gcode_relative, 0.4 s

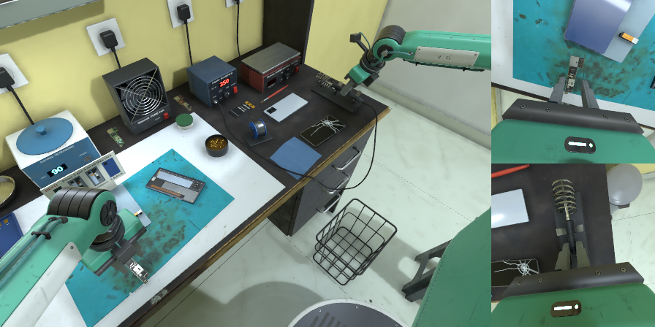R 529 -615 45, 37 -5 -93, -12 -99 0, 13. L 604 200 40, 0 0 -100, 6 -100 0, 32. Base. Camera 271 200 621, 42 -48 -77, -76 -65 -2

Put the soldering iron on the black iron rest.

T1 G91 G1 X0.0 Y-0.3 Z0.5 A0.1 B-0.2 C0.2 S34.3
